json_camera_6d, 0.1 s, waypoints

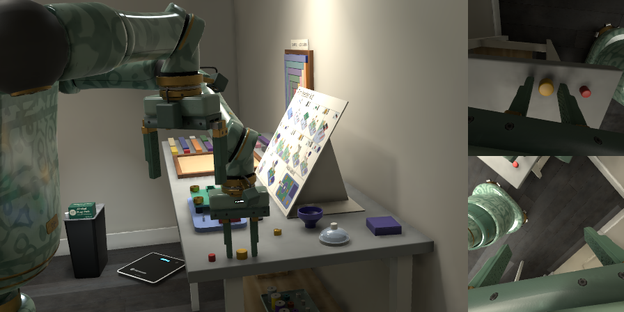R -74 27 788, 5 97 22, 89 6 -46, 110. L 15 182 984, 6 97 22, -100 6 -2, 37. Base. Camera 414, -5 -97 -22
{"right": {"position": [-0.074, 0.027, 0.788], "rotation": [0.459, -0.217, 0.861, 0.887, 0.057, -0.458], "gripper": 0.110}, "left": {"position": [0.015, 0.182, 0.984], "rotation": [0.033, 0.219, -0.975, -0.998, 0.062, -0.020], "gripper": 0.037}, "base": [0.000, 0.000, 0.000]}

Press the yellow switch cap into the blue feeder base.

{"right": {"position": [-0.074, 0.026, 0.789], "rotation": [0.452, -0.228, 0.862, 0.890, 0.053, -0.453], "gripper": 0.110}, "left": {"position": [0.016, 0.182, 0.984], "rotation": [0.033, 0.217, -0.976, -0.998, 0.066, -0.019], "gripper": 0.000}, "base": [0.000, 0.000, 0.000]}
